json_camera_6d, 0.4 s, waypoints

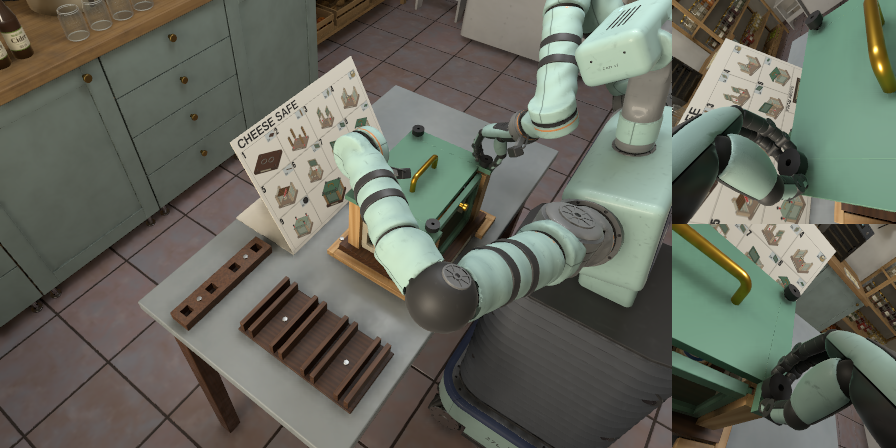R 323 -136 1049, 1 66 75, -56 -62 55, 22, tips 13 23 104, 20 57 105, 5 57 105. L 48 -74 997, 1 66 76, 7 75 -65, 21, tips 12 -24 104, 20 -57 105, 5 -56 104. Base. Camera 917, 0 -65 -76
{"right": {"position": [0.323, -0.136, 1.049], "rotation": [-0.831, 0.424, -0.360, -0.556, -0.624, 0.549], "gripper": 0.022, "thumb": [0.013, 0.023, 0.104], "index": [0.020, 0.057, 0.105], "middle": [0.005, 0.057, 0.105]}, "left": {"position": [0.048, -0.074, 0.997], "rotation": [0.997, -0.061, 0.043, 0.074, 0.753, -0.654], "gripper": 0.021, "thumb": [0.012, -0.024, 0.104], "index": [0.020, -0.057, 0.105], "middle": [0.005, -0.056, 0.104]}, "base": [0.000, 0.000, 0.000]}

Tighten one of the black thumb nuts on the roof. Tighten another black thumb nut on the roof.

{"right": {"position": [0.321, -0.136, 1.049], "rotation": [-0.992, -0.092, 0.088, 0.127, -0.749, 0.650], "gripper": 0.006, "thumb": [0.014, 0.037, 0.100], "index": [0.019, 0.050, 0.103], "middle": [0.005, 0.049, 0.102]}, "left": {"position": [0.047, -0.074, 0.998], "rotation": [0.797, 0.452, -0.400, -0.604, 0.604, -0.520], "gripper": 0.005, "thumb": [0.014, -0.038, 0.100], "index": [0.019, -0.050, 0.103], "middle": [0.005, -0.051, 0.103]}, "base": [0.000, 0.000, 0.000]}
